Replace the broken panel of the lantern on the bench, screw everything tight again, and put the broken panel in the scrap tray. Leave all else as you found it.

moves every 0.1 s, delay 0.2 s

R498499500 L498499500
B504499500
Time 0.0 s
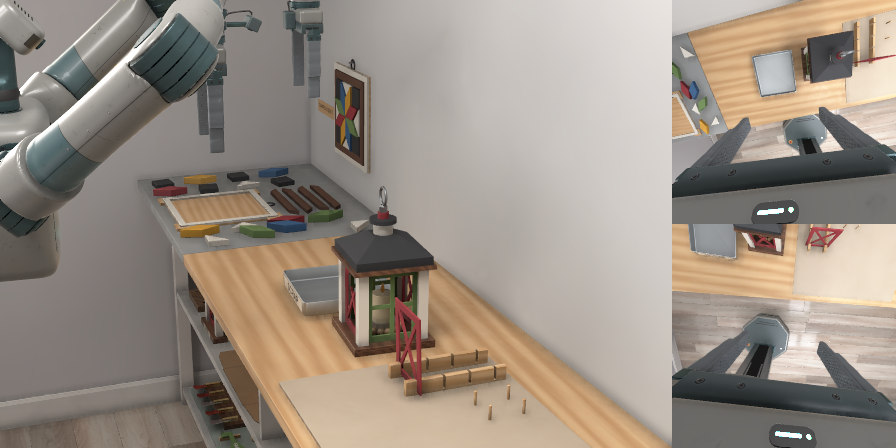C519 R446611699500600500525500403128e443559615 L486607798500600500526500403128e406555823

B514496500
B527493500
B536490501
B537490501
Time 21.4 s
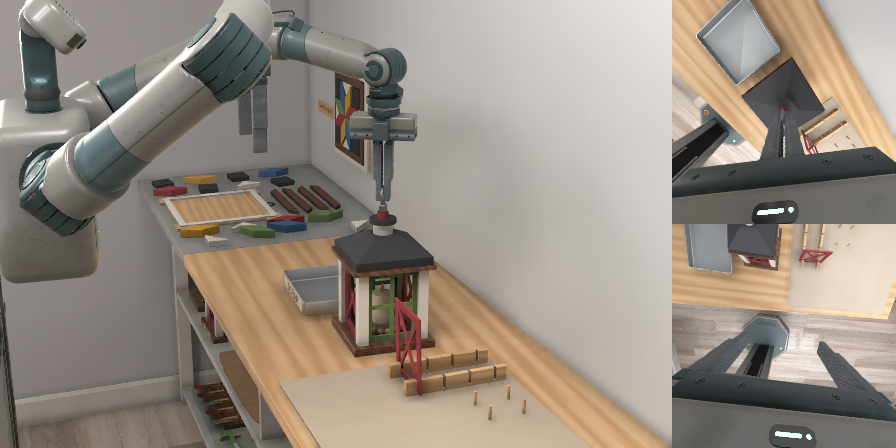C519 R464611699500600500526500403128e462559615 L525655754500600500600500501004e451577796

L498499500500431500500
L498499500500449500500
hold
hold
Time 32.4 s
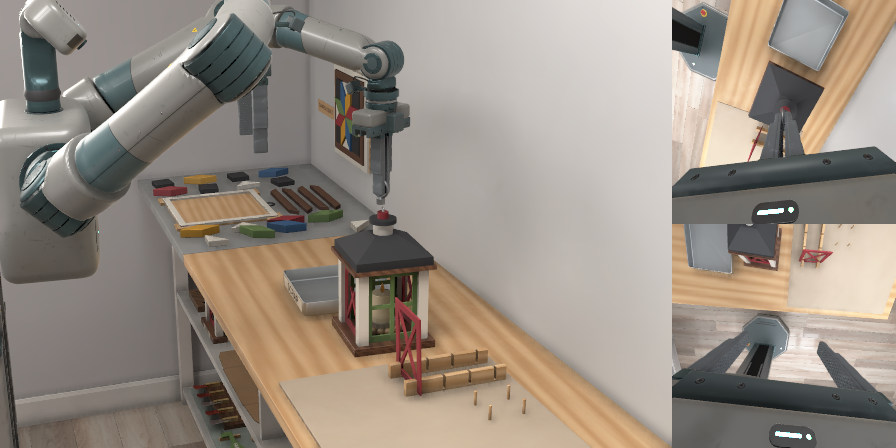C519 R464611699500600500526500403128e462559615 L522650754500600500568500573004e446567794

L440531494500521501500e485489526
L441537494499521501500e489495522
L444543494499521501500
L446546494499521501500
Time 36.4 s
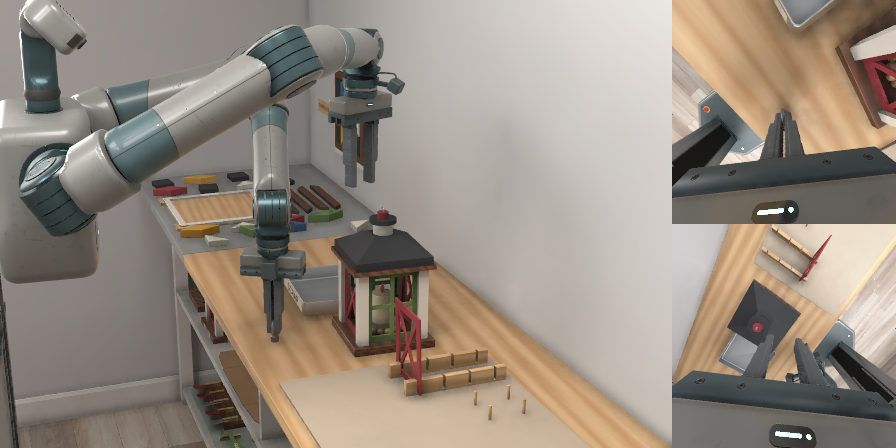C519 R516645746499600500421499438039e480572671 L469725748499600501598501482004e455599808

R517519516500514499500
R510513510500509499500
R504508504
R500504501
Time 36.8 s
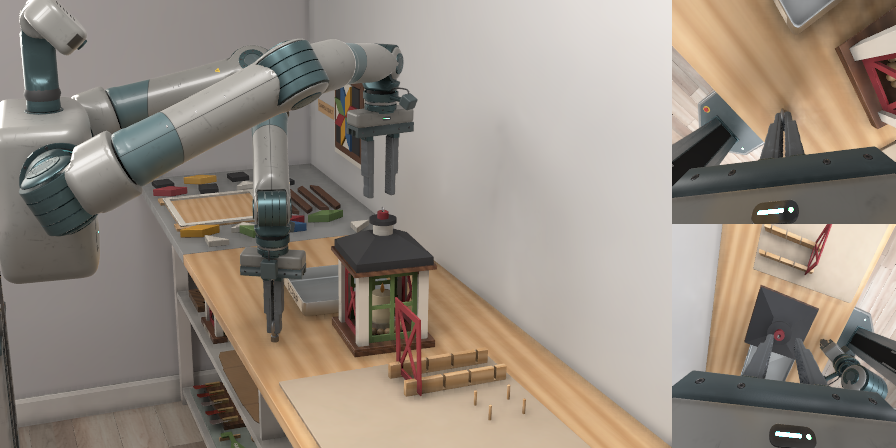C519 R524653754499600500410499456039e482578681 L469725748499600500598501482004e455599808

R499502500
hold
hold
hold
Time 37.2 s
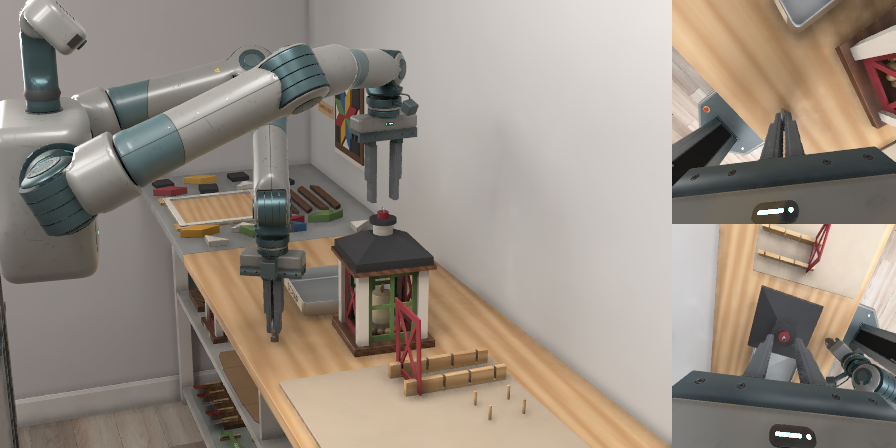C519 R525655755500600500409500458039e482579681 L469725748499600500598501482004e455599808

hold
hold
R498498499 L499499499
R497498499 L500499498
R497498499
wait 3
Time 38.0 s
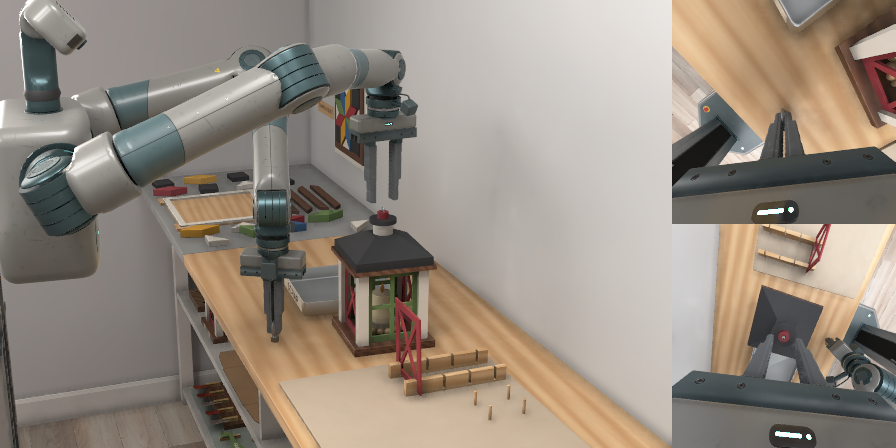C519 R525655755500600500409500458039e482579681 L469725748499600500598501482004e455599808

L499500500
L499502500e501509503
L499504500e501514506
L499499500e500501501
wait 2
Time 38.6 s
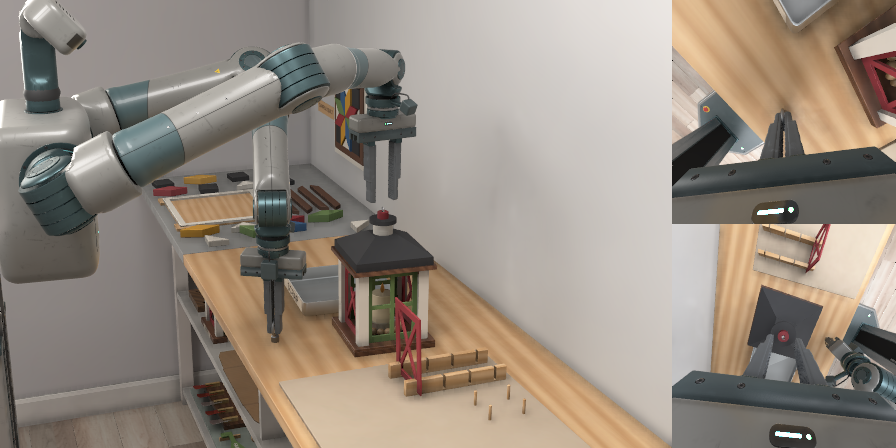C519 R525655755500600500409500458039e482579681 L469725748500600500598501482004e455601809

hold
hold
hold
R499509499 L498499500500500500540
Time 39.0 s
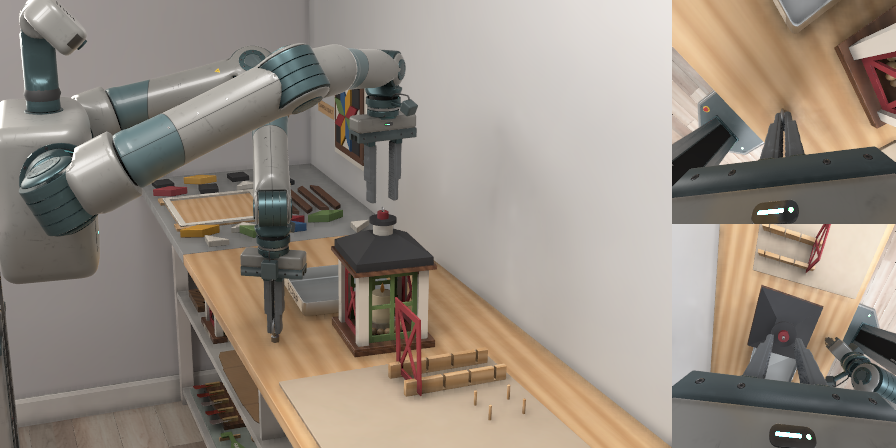C519 R525655755500600500409500458039e482579681 L469725748499600500598501482004e455599808

R500518498 L498499500500500500540
R500524497 L499499500500500500529
R501521497
R500514498
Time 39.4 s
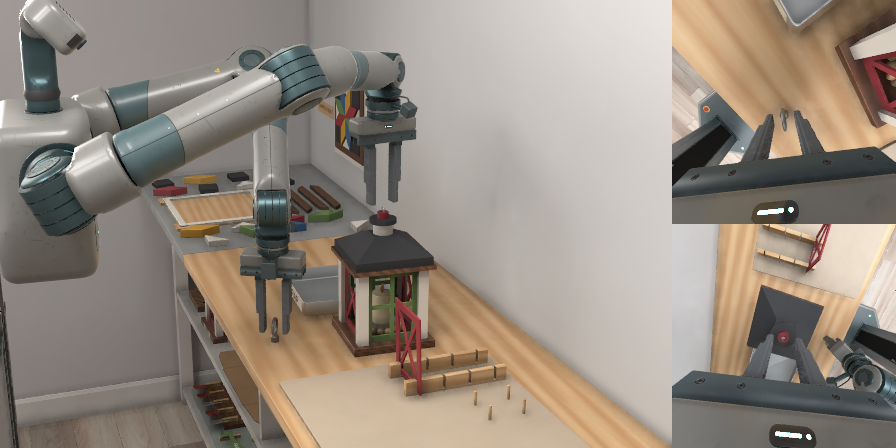C519 R525658755500600500409500458039e483581681 L469725748499600500598501482051e455599808

R499507499
L498499499
hold
hold
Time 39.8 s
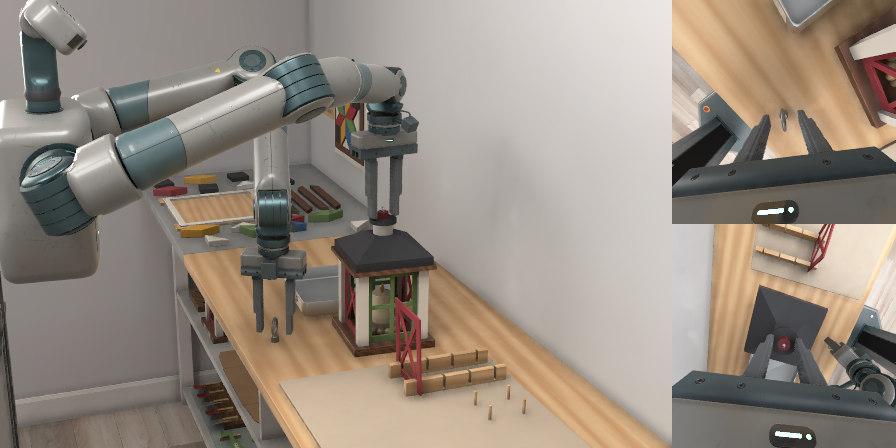C519 R525663754500600500409500458039e484583680 L469725748499600500598501482051e455599808

R499500500500500500461
hold
hold
hold
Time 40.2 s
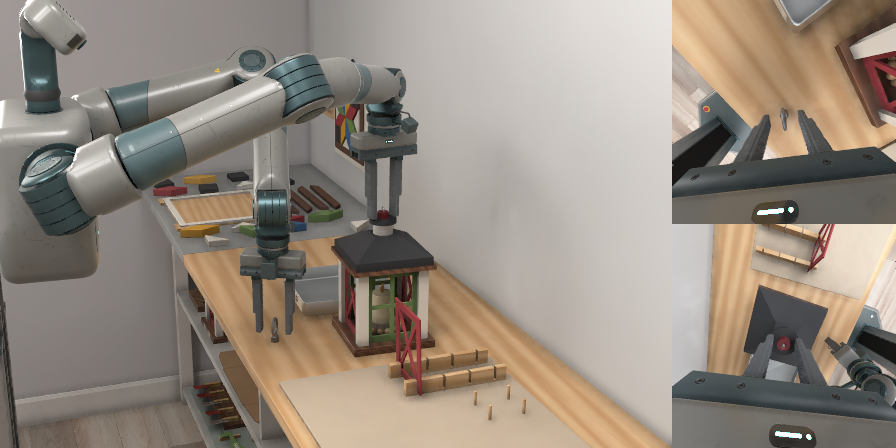C519 R525664754500600500409500458039e484583680 L469725748499600500598501482051e455599808

hold
hold
hold
hold
hold
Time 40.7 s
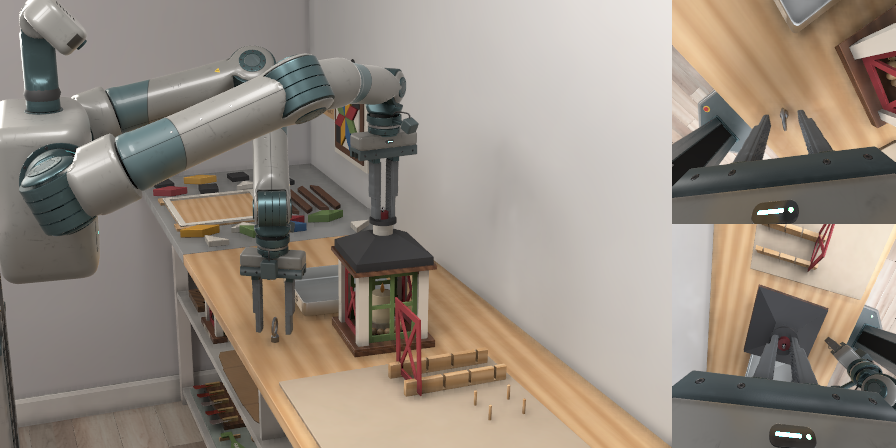C519 R525664754500600500409500458022e484583680 L469725748499600500598501482051e455599808

hold
R499487499 L499490500e497502510
R499476499 L499479500e495502515
R499468498 L499465500500503499500
R499470494500502500500 L499456500500507499500
R501479481500506500500 L501450500500513500500
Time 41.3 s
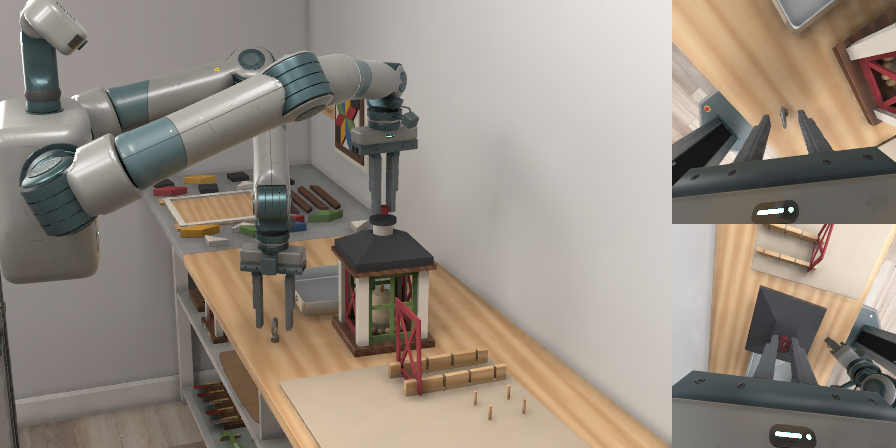C519 R526658754500600500409500458022e483580680 L469719748499600500598501482051e454598812

R502489466500511500500 L502448500500517500500
R500499449500516500500e501490456 L505447500500519500500
R496507438500520500500e500489445 L508447500500521500525
R488515434500522500500e498490439 L511448500500521500500
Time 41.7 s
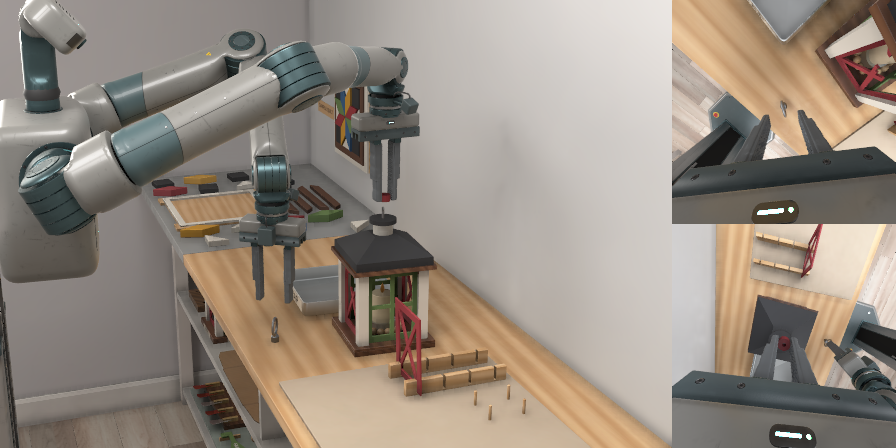C519 R526653745500600500406500467022e483576672 L470702748500600500594500465051e449588816

R481521435500523500500e496492439 L513448501500521500500
R474528439500523500500e495495443 L516450502500521500500
R469534443500524501500e496504444 L519451503501521500500
R465538449500524501500e498512447 L523453503501521500500
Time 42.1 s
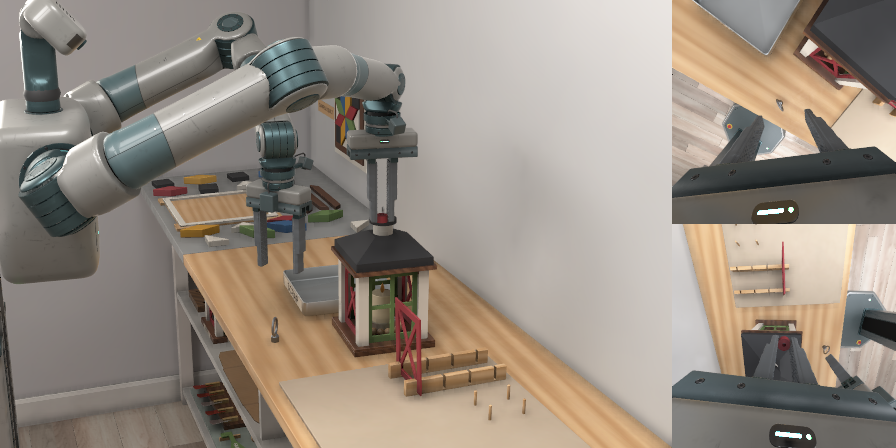C519 R522660724501600500400501493022e481572651 L474685748500600500583500443076e444581819

R462542453500523501500e501522449 L526455503500521500500
R460544459500523501500e502526455 L530457503500521500500
R458547464500523501500e503532459 L532460504500522500500
R457550471499524500500e505535468 L535462504500522500500
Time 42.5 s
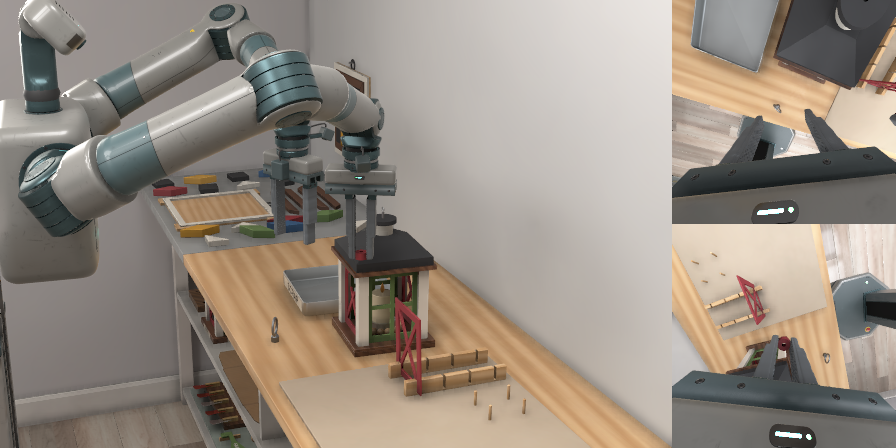C519 R510674707500600500402500520022e480577632 L483670749500600500566500425076e442577820

R456553477499524500500e507540474 L537465505500522500500
R457555485500524500500e509541482 L540469506500521500500
R457556492500523500500e511538493 L542472506500521499500
R458557501500523500500e515543504 L545477506500521499500
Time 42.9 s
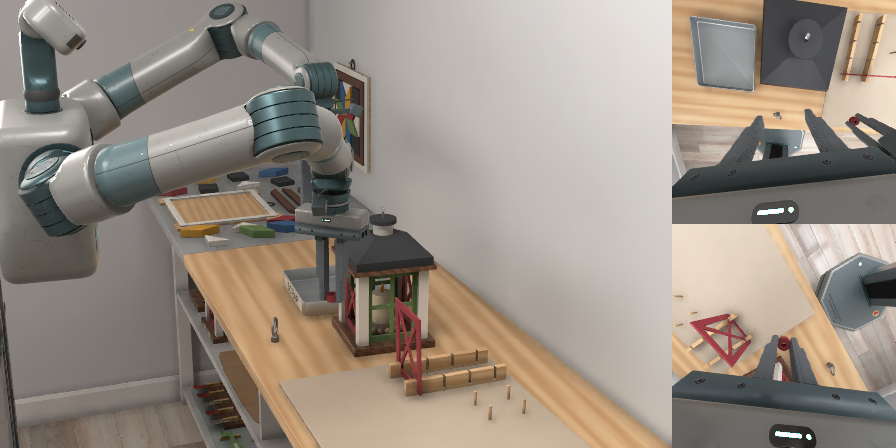C519 R496691698500600500411500546022e482589622 L495658751500600500545500411076e443577817

R460557510500523500500e518549515 L547480506500521499500
R464557522500524500500 L548487506500521499500
R469554529501523500500 L547493506500521499500
R476546532501520500500 L541502506500519499500
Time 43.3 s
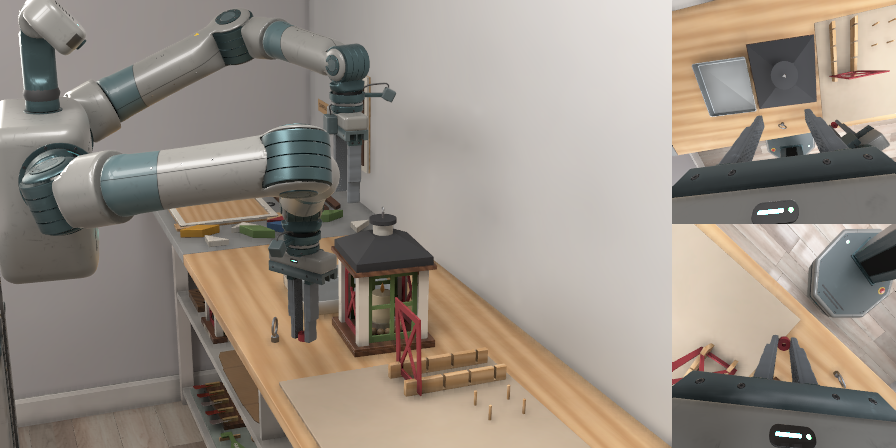C519 R483711700500600499426500568022e487603626 L511651752499600500522500403076e448581810

R483536529501516500500 L533509505501516499500
R490527520 L521511503501511499500
R494521511500505500500e504518516 L511510502501507499500
R497515504e502511509 L503507500500504499500e503506495
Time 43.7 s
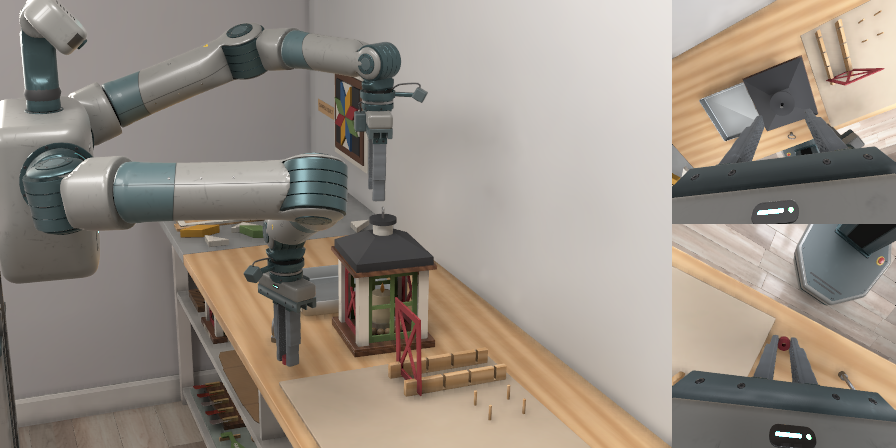C519 R477725710500600500441500581022e492615637 L524653754499600500503500400076e453587802

R498510501e501508506 L500505501
Re501502503 L499501501
R499503500
hold
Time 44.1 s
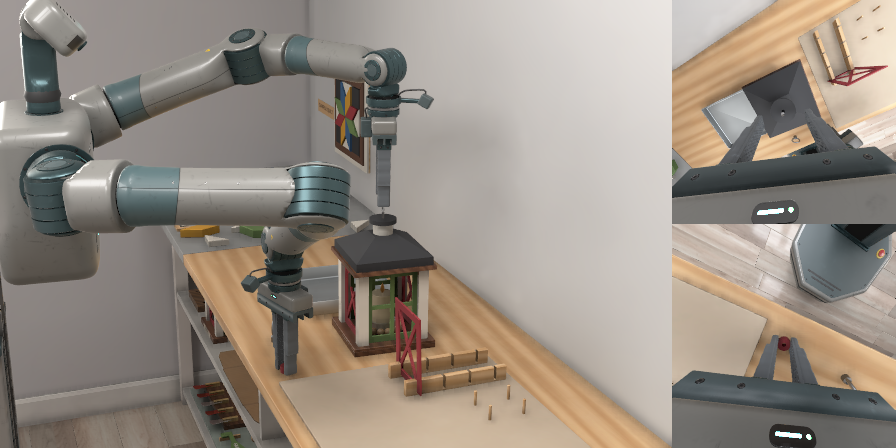C519 R476729711500600500443500582022e492618640 L525655754500600500499500400076e454588802

hold
hold
hold
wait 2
L498498501
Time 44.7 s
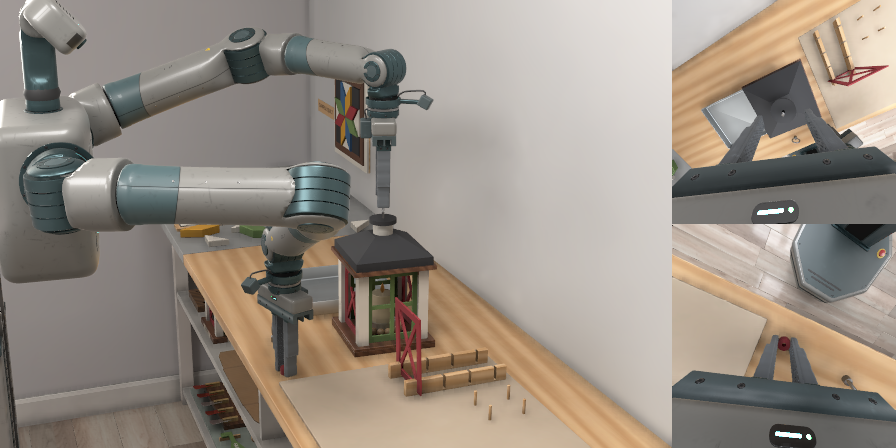C519 R476730711500600500442500582022e492618640 L525655754500600500499500400076e454588802

R500500501
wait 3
R499500500500500500518 L499507501
L499515501
L500524501
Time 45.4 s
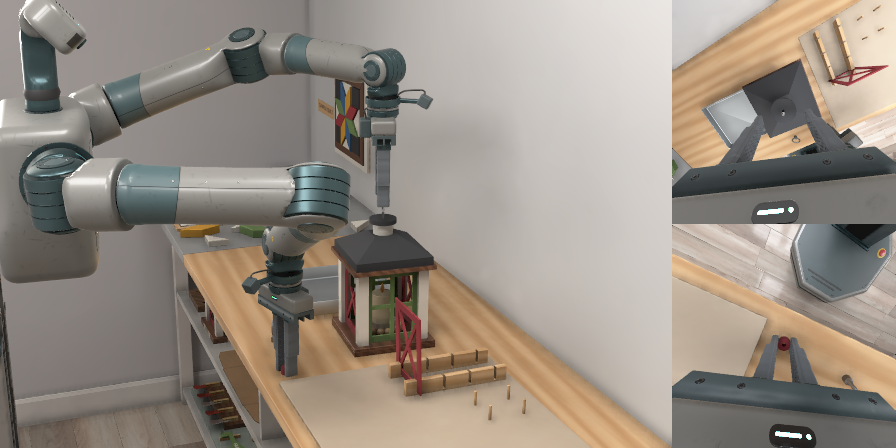C519 R477730711500600500443500582022e492618640 L525655754500600500499500400076e454588802

L500527501
L500523501
L499516500
L499507500
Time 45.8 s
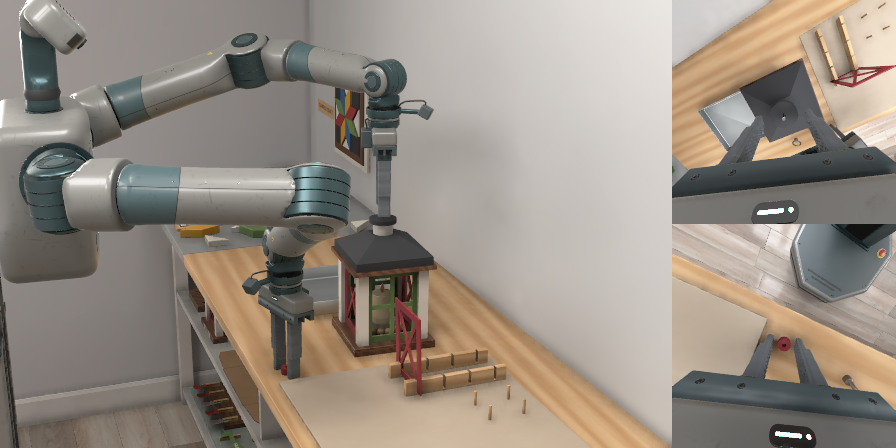C519 R477730711499600500443500582040e492618640 L525663754500600500500500400076e455593803

L498503500
L498501501
hold
hold
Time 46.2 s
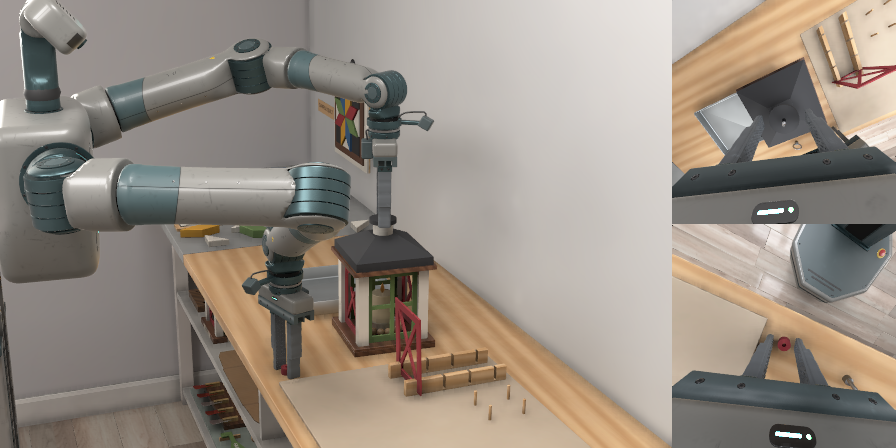C519 R477730711499600500443500582040e492618640 L526666754500600500499500400076e455594804

L499499500500500500460
L498499500500500500460
L498499500500500500460
L498499500500500500490
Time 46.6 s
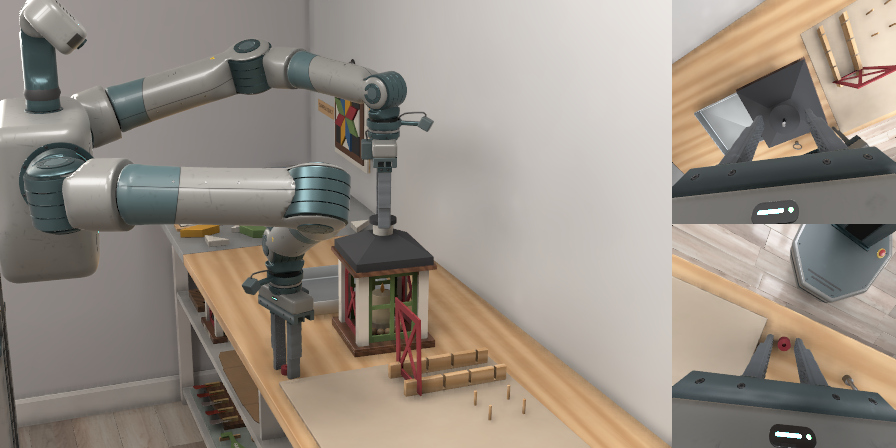C519 R477730711499600500443500582040e492618640 L526666754500600500499500400058e455594803

L499499501500500499490
L499499501500500499490
hold
L498499500500500500500
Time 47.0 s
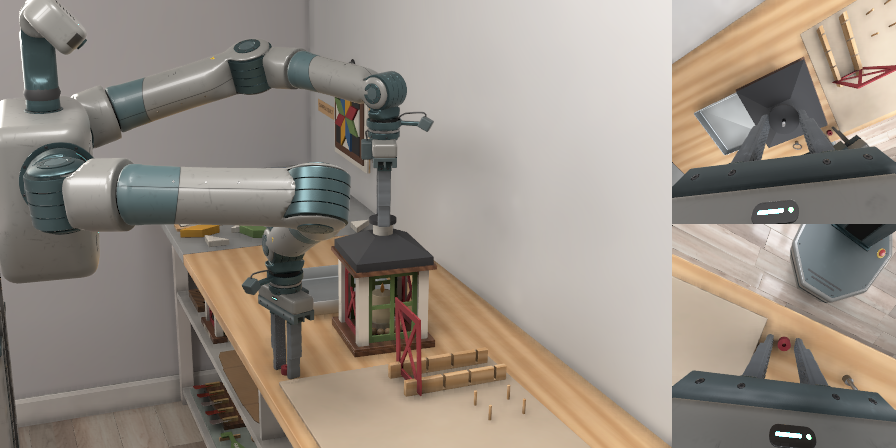C519 R477730711499600500443500582040e492618640 L526666754501600500499500400054e455594804

hold
hold
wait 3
L499488501
L498476501
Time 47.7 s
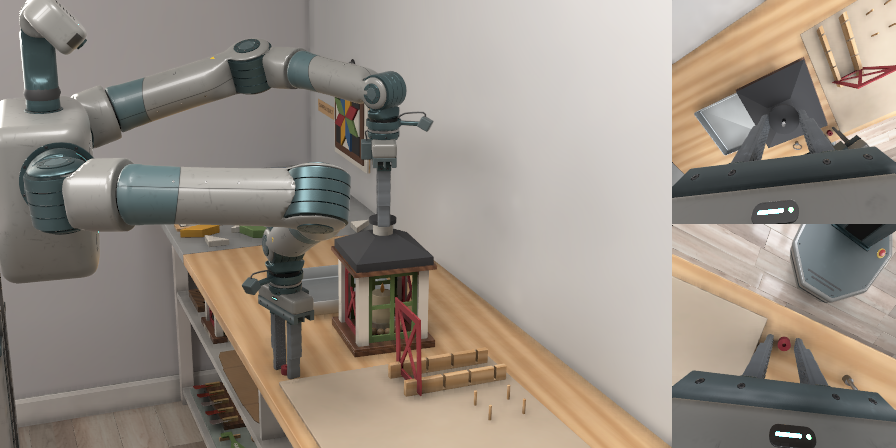C519 R477730711499600500443500582040e492618640 L526666754500600500499500400054e455594804

L495465502500502500500e496483495
R498497500 L489463503500505500500
R498488500500501499500 L475471507500511500500
R498475501500503499500 L459484512500517500500
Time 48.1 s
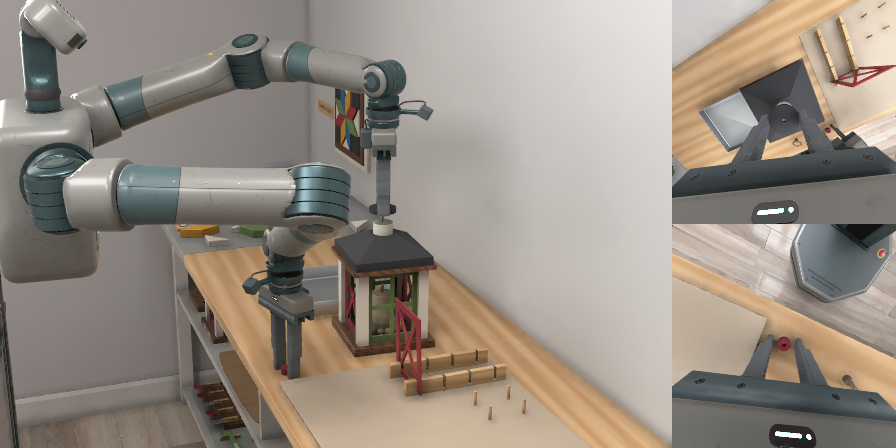C519 R477730711499600500443500582040e492618640 L525658755501600500497500400054e454589803

R500460502500509500500 L447500517500521500500
R502447504500516500500e495467492 L442512519500523501500e477499550
R505440506500521500500e493461493 L441522519500524501500e479505547
R507436508500523500521e492459496 L442529518500525501500e480510544
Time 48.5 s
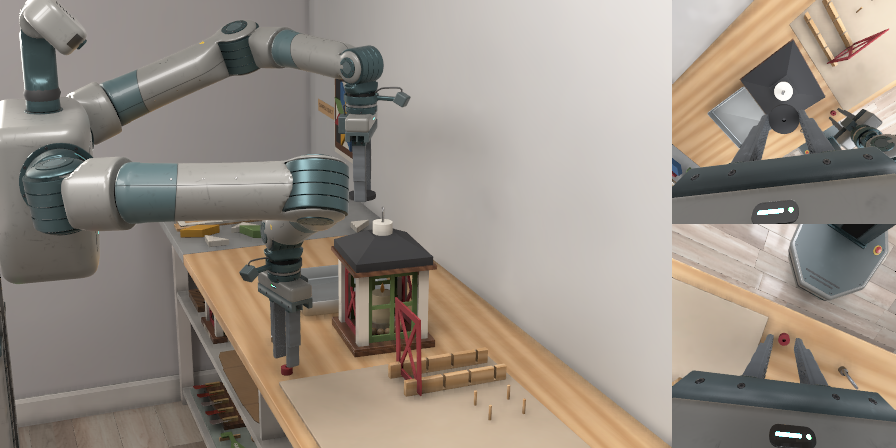C519 R477719711500600500450500586040e491612637 L510655759501600500476501403054e447585817

R510437510500523500500e492461499 L444535517500525501500
R513437513500523500500e492463502 L447539516500525501500
R517439517500524500500e492465506 L451543514500524501500
R521441520500524500500e492466510 L454546513500524501500
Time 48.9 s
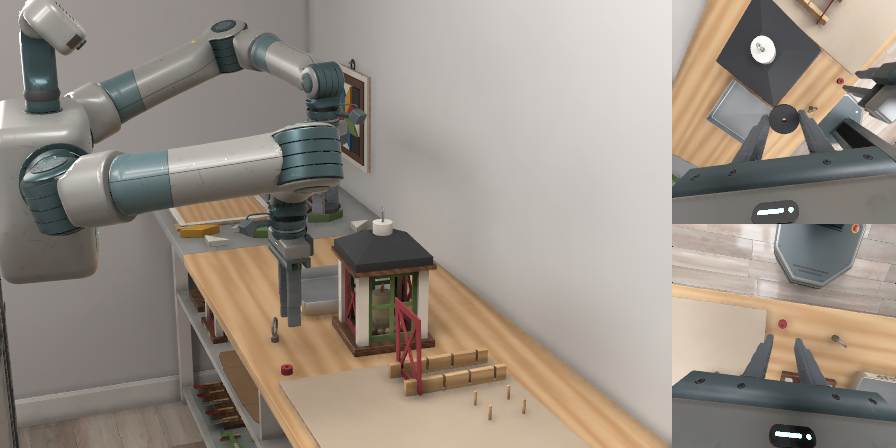C519 R480698714500600501474499597040e489598636 L492666765501600500450501414054e440588832

R524443522500524500500 L458550512500524501500
R527445525500524500500 L461552511500525501500
R530448527499524500500 L465555510500525501500
R532451530500523500500 L470557509500525500500
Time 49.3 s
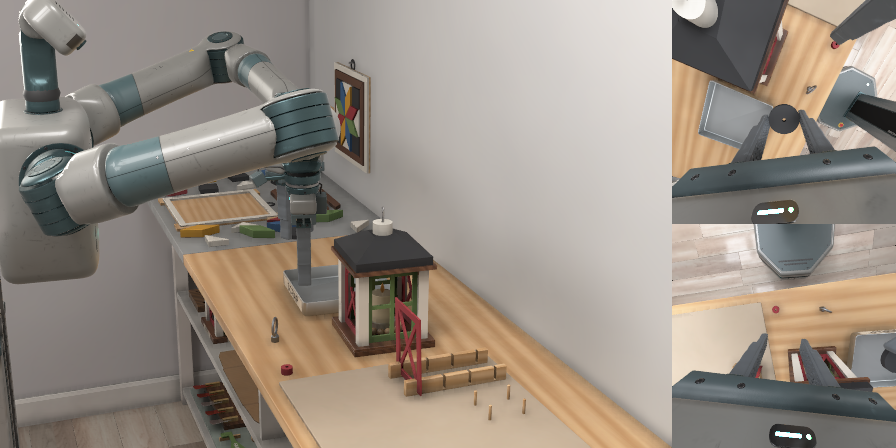C519 R488679721500600501502499600061e486586639 L478682769501600500427501431054e436598841

R535455532500523500500 L475559508500524500500e499536510
R537459533500523500500 L479561506500524500500e501537507
R539462535500524499500 L483562504500524500500e503537503
R541466537500524499500 L487562503500524500500
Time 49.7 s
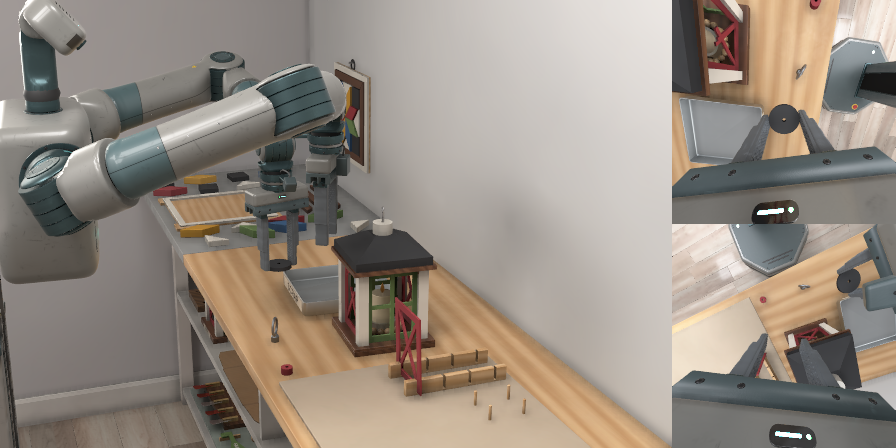C519 R500663732500600500529500596061e485580649 L469702772500600500411500454054e435610846

R543472539500524499500 L491557501500521500500
R544478540500523499500 L495548501500517500500
R542488537500522499500 L497536500500511499500
R537497532500519499500 L499526500
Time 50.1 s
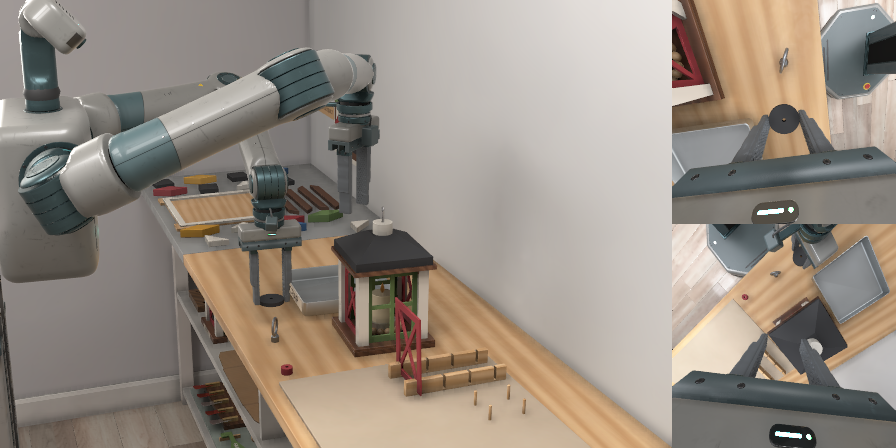C519 R514653745499600500554501584061e484578665 L465722773500600500402500478054e437622845

R525505522501514499500 L499517499
R514509512501510499500 L499510499
R506509504 L499505499
R502506500
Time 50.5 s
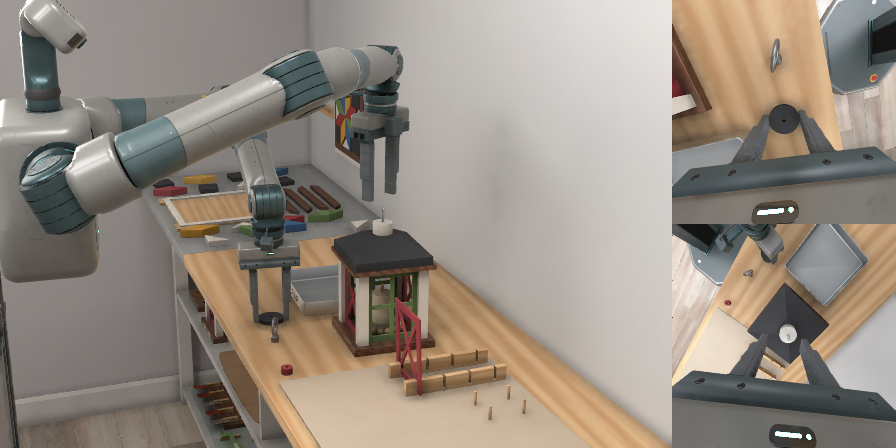C519 R524654754499600500569501572061e484582678 L465730773500600500401500483054e437627845

L499501499500500500500
hold
hold
hold
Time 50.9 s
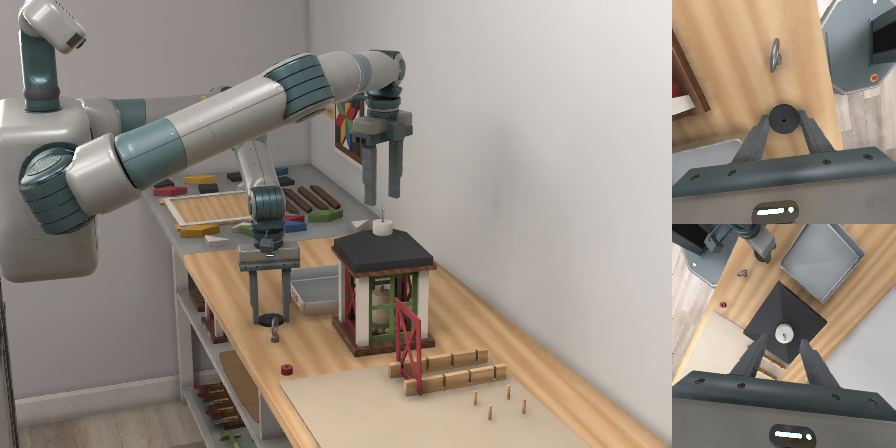C519 R525655754500600500571500571061e484582679 L465730773500600500401500483054e437627845

hold
hold
hold
R499499498
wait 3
R499508499 L499500499
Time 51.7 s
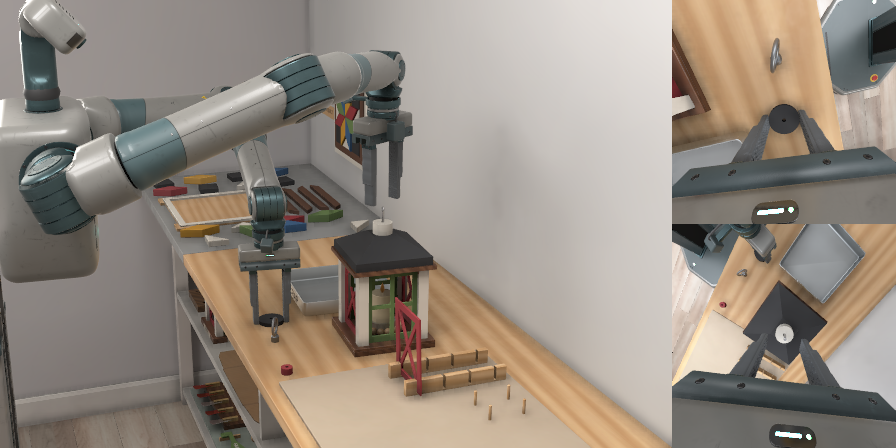C519 R525655754500600500571500571061e484582678 L465730773500600500401500483054e437627845

R499519499 L499500499500500500522
R499531500
R500536500
R500532499
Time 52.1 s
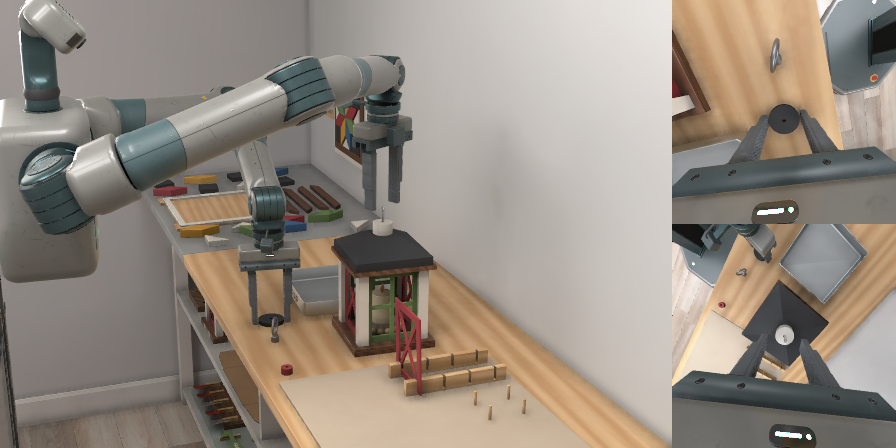C519 R525662754500600500571500571061e485585678 L465730773500600500401500483076e437628845

R499524499
R499513499
hold
R499502499
